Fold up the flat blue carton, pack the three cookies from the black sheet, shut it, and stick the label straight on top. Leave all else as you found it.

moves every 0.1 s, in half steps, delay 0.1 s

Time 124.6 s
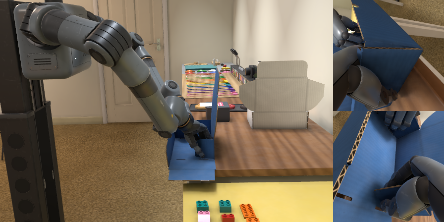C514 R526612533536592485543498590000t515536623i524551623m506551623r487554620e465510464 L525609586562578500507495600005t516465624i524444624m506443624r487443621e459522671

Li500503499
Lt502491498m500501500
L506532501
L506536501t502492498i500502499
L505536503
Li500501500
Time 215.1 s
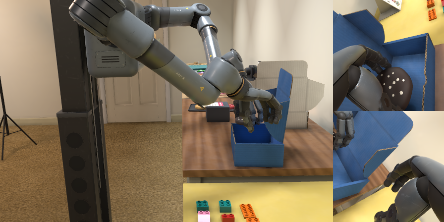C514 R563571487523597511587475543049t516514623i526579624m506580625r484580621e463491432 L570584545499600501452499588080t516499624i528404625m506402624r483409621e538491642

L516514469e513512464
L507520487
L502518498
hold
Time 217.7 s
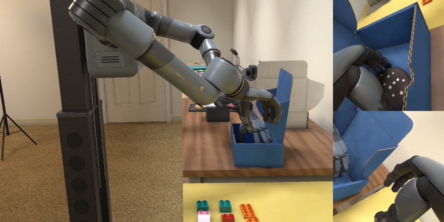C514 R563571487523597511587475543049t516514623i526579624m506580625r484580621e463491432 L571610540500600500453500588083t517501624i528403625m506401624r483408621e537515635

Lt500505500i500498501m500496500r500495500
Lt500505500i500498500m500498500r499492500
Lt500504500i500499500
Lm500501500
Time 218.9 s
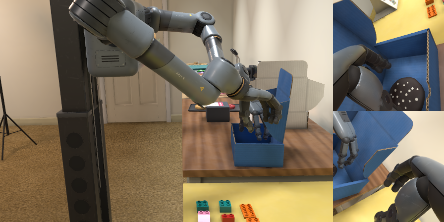C514 R563571487523597511587475543049t516514623i526579624m506580625r484580621e464491432 L571590542500600500453500588092t517508623i528402626m506398624r482398621e539497639

L467454565500492500500
L455476591500488500500
L447490610500486502500
L444494615500486502500m500499500e421490600
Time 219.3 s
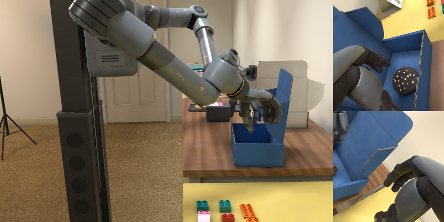C514 R563571487523597511587475543049t516514623i526579624m506580625r484580621e464491432 L564583557501600500447500585094t517508623i529398625m506398624r482398621e532494652

L446498616500484502500e413484589
L452498619500482500500
L458500620502482500500
L463500623502480502500t500501500
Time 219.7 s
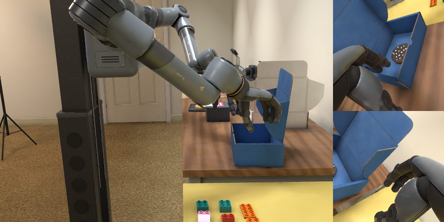C514 R563571487523597511587475543049t516514623i526579624m506580625r484580621e464491432 L552582585501600500436501576094t517508623i529398625m506397624r482398621e507490677

L469500626500480502500
L475500626500478502500
L483500625502478502500
L493500625502476500500i500499500r500499500
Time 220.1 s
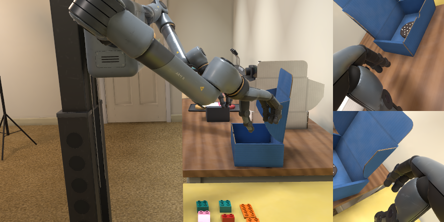C514 R563571488523597511587475543049t516514623i526579624m506580625r484580621e464491432 L547582609500600499425501567095t517509623i529398625m506397624r482398621e488484684

L506502624502474500500
L516504622500474502500
L527504622500474502500
L535504621502472500500t500501500m500499500
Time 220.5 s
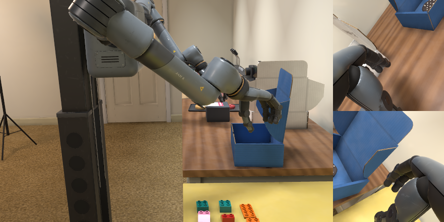C514 R563571487523597511587474543049t516514623i526579624m506580625r484580621e464491432 L549582636500600499414500552095t517509623i529398625m506397624r482397621e473476684

L544504619502472500500
L548502618500472500500
L546502615502472500500
L547502611502474500500r500499500
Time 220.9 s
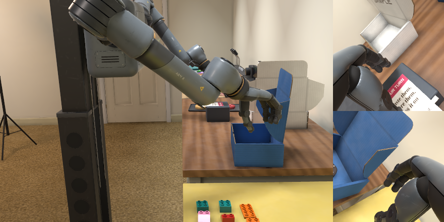C514 R563571487523597511587475543049t516514623i526579624m506580625r484580621e464491432 L560583665500600499405500530096t517510623i529398625m506396624r482397621e472476684

L547500609502474500500e522510502
L549498610502474500500
L546502615502472502500
L554496629500468502500t500499500i500499500m500501500r500502500
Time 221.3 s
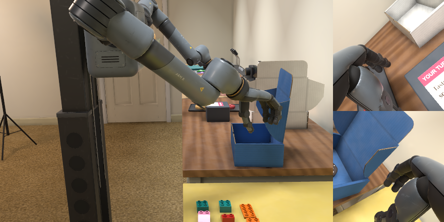C514 R563571487523597511587475543049t516514623i526579624m506580625r484580621e464491432 L568584683500600500401500515096t517510623i529398625m506396624r482396621e476478684

L549510614500472500500t500501500i500498499m500499500r500500501
L540522594502478500500t500501500r500499500
L525544568502484500500m500499500r500499500
L515564538502490500500t500498500i500501500m500502500r500502500
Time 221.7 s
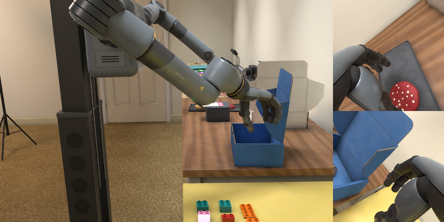C514 R563571488523597511587475543049t516514623i526579624m506580625r484580621e464491432 L579589707500600500400500494096t517511623i529397624m506396624r482396621e487487684

L505572517t500499500i500499500m500499500r500500499
L501568506t500501500i500499500m500499500r500499500
L500546502m500499500
L500522500
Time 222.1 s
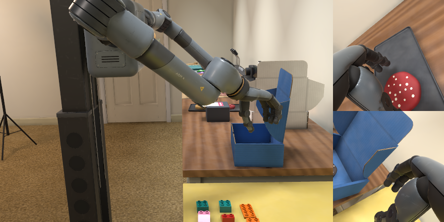C514 R563571487523597511587475543049t516514623i526579624m506580625r484580621e463491432 L579603709499600500400499492096t517511623i529396624m506395625r482395621e493496683

hold
hold
hold
hold
hold
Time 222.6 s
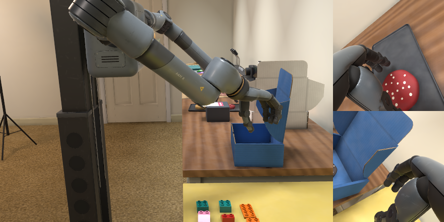C514 R563571487523597511587475543049t516514623i526579624m506580625r484580621e464491432 L580603710500600500400500492096t517511623i529396624m506396625r482395621e493497683

hold
hold
L504514499
L509528498
L509536498
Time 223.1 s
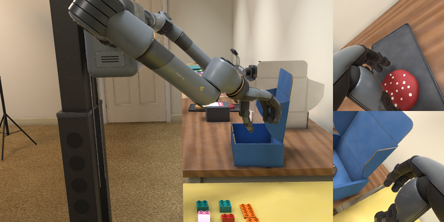C514 R563571487523597511587474543049t516514623i526579624m506580625r484580621e464491432 L580606709500600500400500492096t517511623i529396624m506396625r482395621e494499683

L506534499
L504520499
L500506500
hold
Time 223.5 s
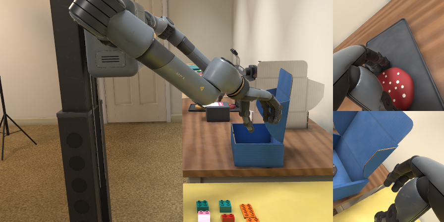C514 R563571487523597511587475543049t516514623i526579624m506580625r484580621e464491432 L581610709500600500400500492096t517511623i529396624m506395624r482395621e496503682

Lt500493501i500505501m500503500r500502500
Lt500488501i499510501m500509500r501508500
Lt500485500i499513500m500513500r501511500
Lt500488500i499510499m500513500r501511500
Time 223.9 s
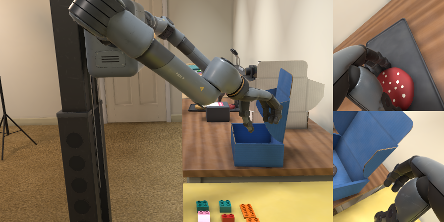C514 R563571487523597511587475543049t516514623i526579624m506580625r484580621e464491432 L581610709500600500400500492084t517502624i528404625m506400624r483400621e496503682

Lt500499500i500499500m500502500
Lt500495501i500501501
Lt500491501i500504501
hold
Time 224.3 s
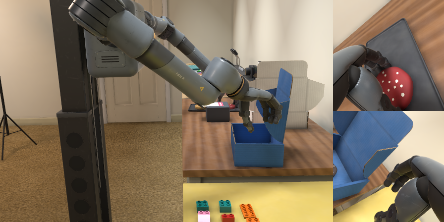C514 R563571487523597511587475543049t516514623i526579624m506580625r484580621e464491432 L581611709500600500400500492081t517501623i528404625m506403624r483409621e496503682

Lt501490501i500506501m500503501r500501500
Lt501491501
hold
hold
L502478500
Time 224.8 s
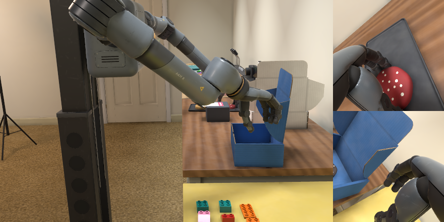C514 R563571487523597511587475543049t516514623i526579624m506580625r484580621e464491432 L581610709500600500400500492080t517500624i528404625m506403625r484409621e496503682

L502450500
L500426500
L497416495
L495418487498502500500
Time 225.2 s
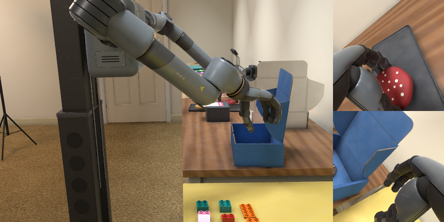C514 R563571487523597511587475543049t516514623i526579624m506580625r484580621e464491432 L582599709500600500400500492080t517500624i528404625m506403625r484410621e492493684

L489428473498506500500
L479448451500512500500
L470466427500518500500
L462482405498524500500
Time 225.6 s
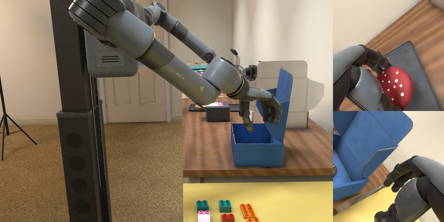C514 R563571487523597511587475543049t516514623i526579624m506580625r484580621e464491432 L579586703500600500400500497079t517500624i528404625m506403625r484410621e485485685

L457492389498528500500
L454496383500528500500
L453498380500528502500
L451500380498528502500
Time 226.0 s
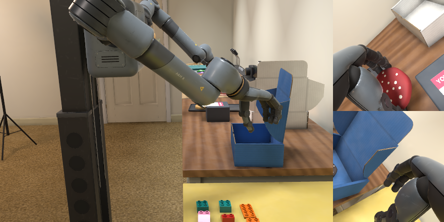C514 R563571487523597511587475543049t516514623i526579624m506580625r484580621e464491432 L570583681500600501401500516079t517499624i528405625m506403625r484410621e477478684

L453500380498528500500
L453500380498530500500
L453500380498530500500
L456500381498528500500
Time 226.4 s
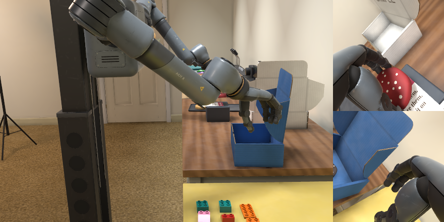C514 R563571487523597511587475543049t516514623i526579624m506580625r484580621e464491432 L558582653500600501408500539079t517499624i528405625m506403625r484410621e473475684

L462500382498526500500
L471500382498526500500
L477500381500526502500
L487500381500526502500
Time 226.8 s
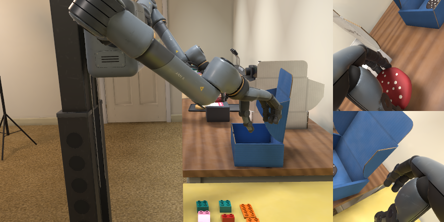C514 R563571487523597511587475543049t516514623i526579624m506580625r484580621e464491432 L551582627500600500418500557079t517499624i528405625m506403625r484410621e478480685

L496500379498524500500e566546495
L506502377498522500500
L515500376500522500500
L520502380500522500500
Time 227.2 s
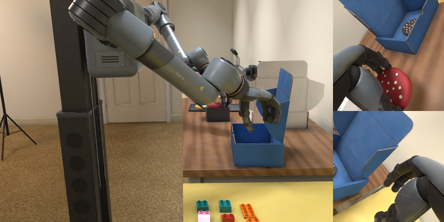C514 R563571487523597511587475543049t516514623i526579624m506580625r484580621e464491432 L550583600500600500429500570079t517499624i528405625m506403625r484410621e495491682

L526502383500520500500
L531502384500518500500
L537500387498516500500e595532433
L542500390498516498500e589526424
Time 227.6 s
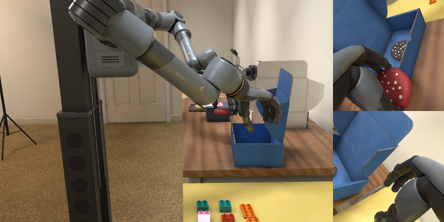C514 R563571487523597511587475543049t516514623i526579624m506580625r484580621e463491432 L556583575499600501440499580079t517499624i528405625m506403625r484410621e516500670

L548502393498514498500e582518416
L550502394500514500500e575514409
L549502400500514500500e563510411
L541502416498510498500e546506424
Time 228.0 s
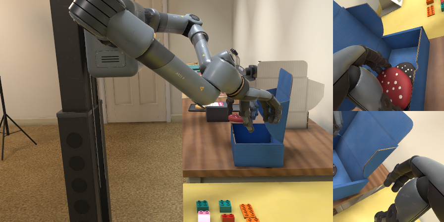C514 R563571487523597511587475543049t516514623i526579624m506580625r484580621e463491432 L566584552499600501449499586079t517499624i528405625m506403625r484410621e532503651

L530504441498508498500
L519514467
L509522485
L503516496
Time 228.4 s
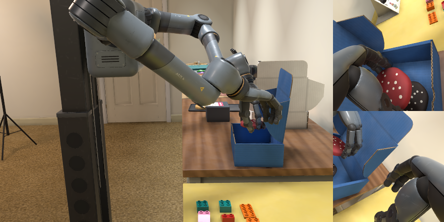C514 R563571487523597511587475543049t516514623i526579624m506580625r484580621e464491432 L572586540499600501454499589079t517499624i528405625m506403625r484410621e537505642

hold
hold
hold
hold
hold
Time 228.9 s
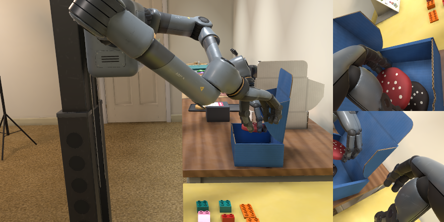C514 R563571487523597511587475543049t516514623i526579624m506580625r484580621e464491432 L572588540500600500454500589079t517499624i528405625m506403625r484410621e537506642

L500524502
L498552502
L498570500
L500574500
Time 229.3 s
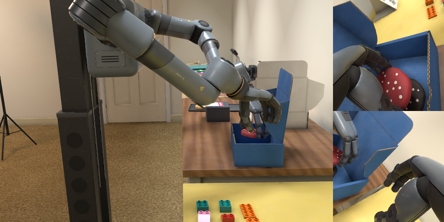C514 R563571487523597511587475543049t516514623i526579624m506580625r484580621e464491432 L572597540500600500453500588079t517499624i528405625m506403625r484410621e536512640

L498562500
L498542500t501494501i500504501m500503500
L500518500t500498500i500501500m500501500
L500506502t500501500i500499500m500499500r500499500
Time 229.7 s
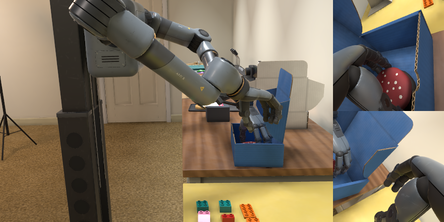C514 R563571487523597511587475543049t516514623i526579624m506580625r484580621e464491432 L572607540500600500453500588079t517500624i528405625m506403625r484410621e534519638

Lt500501500i500498500m500498500r500498500
Lt500502500i500498500m500498500r500497500
Lt500502500i500498500m500497500r500497500
Lt500506500i500496500m500496500r499494500
Lt500506500m500498500r499492500
Lr499493500
